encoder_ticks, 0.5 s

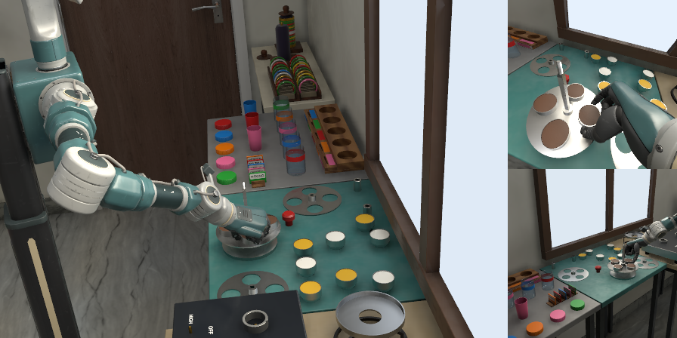R joints 62 96 -99 123 32 -18 89, 411 -310 865, 12 45 -88, 96 -27 0, 31, tips 15 14 124, 15 75 126, 7 45 63, -10 43 56, -22 42 51. Torso joints 702. Base. Camera 23 -1631 1745, 26 85 -46, 94 -34 -9
2756,3140,920,3442,2415,1847,3066,31,15,14,124,15,75,126,7,45,63,-10,43,56,-22,42,51,702,0,0,2048

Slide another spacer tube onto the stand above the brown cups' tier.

2757,3140,919,3442,2415,1846,3066,39,15,9,124,15,84,126,7,43,70,-10,41,61,-21,40,55,702,0,0,2048
